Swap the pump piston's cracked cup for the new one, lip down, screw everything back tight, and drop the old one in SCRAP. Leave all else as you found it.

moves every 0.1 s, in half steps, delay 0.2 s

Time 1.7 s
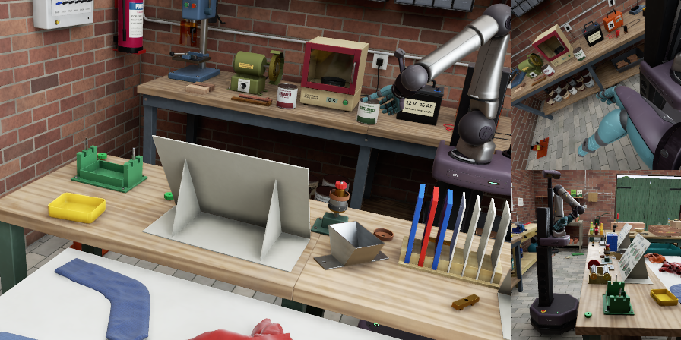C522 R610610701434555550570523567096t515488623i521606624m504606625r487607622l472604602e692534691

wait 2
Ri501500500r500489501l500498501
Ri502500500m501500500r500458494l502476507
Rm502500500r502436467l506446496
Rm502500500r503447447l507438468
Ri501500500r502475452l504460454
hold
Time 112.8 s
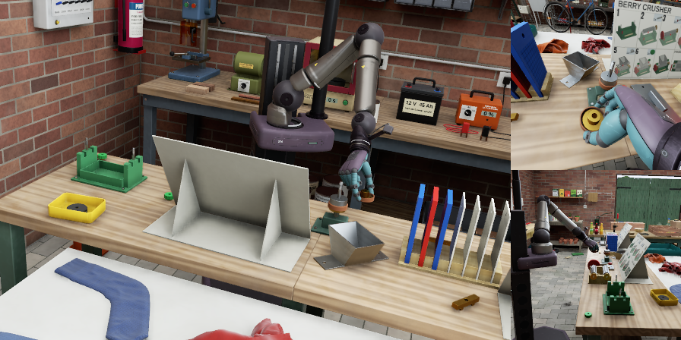C522 R596661628534587465428501430033t515512625i515576625m506544565r490540558l479540553e604561734

R443398455498514499500m500501498r500501499l500501499e432452489
R435410446500514500500e440462477
R429424440500514500500e448474467
R427448439500514500500r499501499
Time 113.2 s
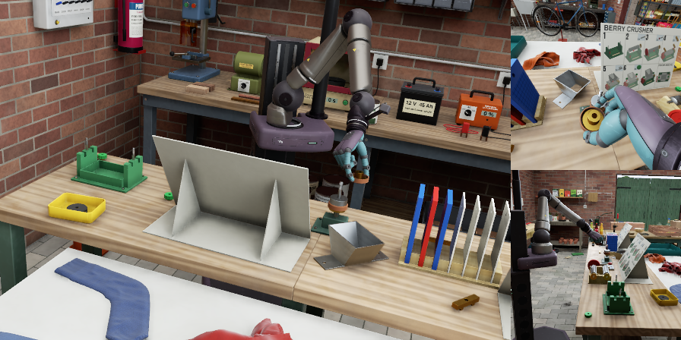C522 R587644620531587462423500437033t515512625i515576625m506544563r490541557l478541551e591551732

R433474445500512500500
R453504464498510499500
R476528484
R490532497498504499500
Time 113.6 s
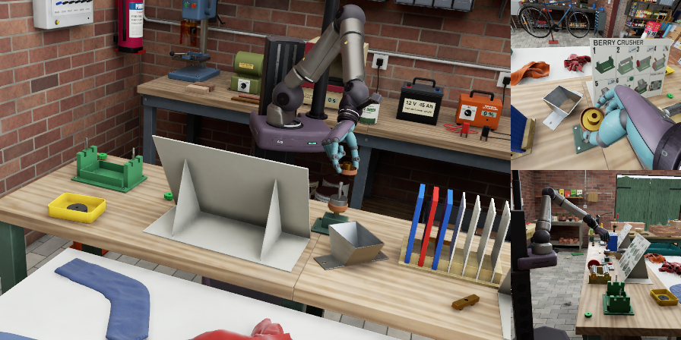C522 R576636610528587460418501443034t515512625i515576625m506545563r490542556l478541551e584547726

R497522501
hold
hold
hold
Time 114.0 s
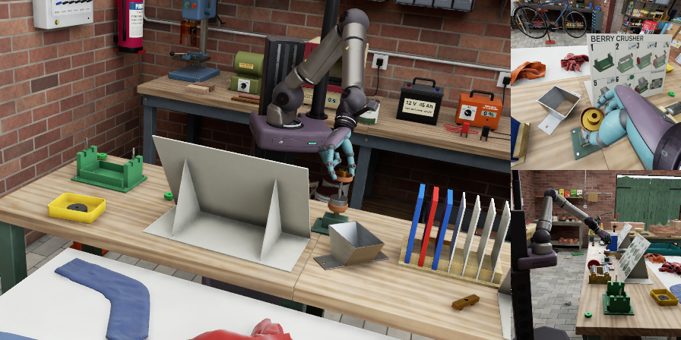C522 R574641608528587459417500445034t515512625i515576625m506545563r490542556l478541551e586550722

hold
R498500499506500502500
R498502499510500503500
hold
hold
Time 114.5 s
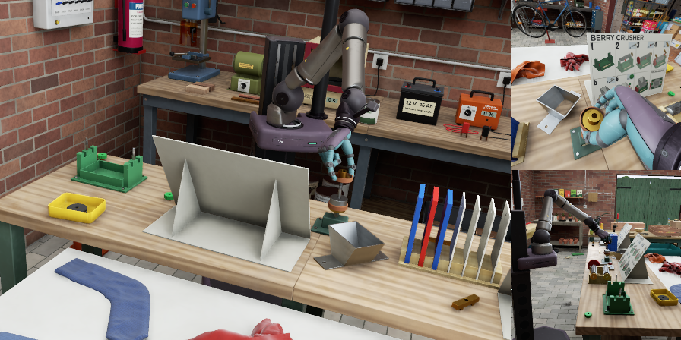C522 R574641608527588460417501445034t515512625i515576625m506545563r490542556l478541551e587550722

hold
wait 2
R496500499
R496502499
R496510499
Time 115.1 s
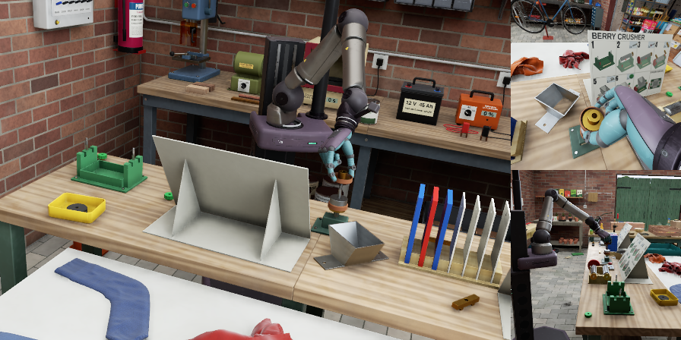C522 R574641608526589463417501445034t515512625i515576625m506545563r490542556l478541551e586550720

R497514501
R497512503
R497506503
hold
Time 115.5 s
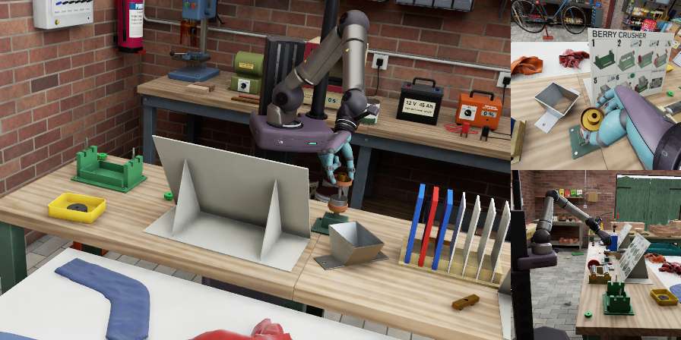C522 R574644608526589463417501445034t515512625i515576625m506545563r490542556l478541551e586551719

hold
hold
R497514501
R497530501
R497544501
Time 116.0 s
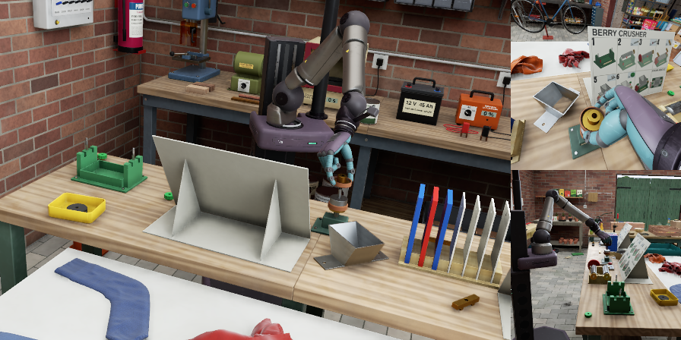C522 R574644608526589463417501445034t515512625i515576625m506545563r490542556l478541551e587551719

R499546502
R499538504
R497526503
R497514503
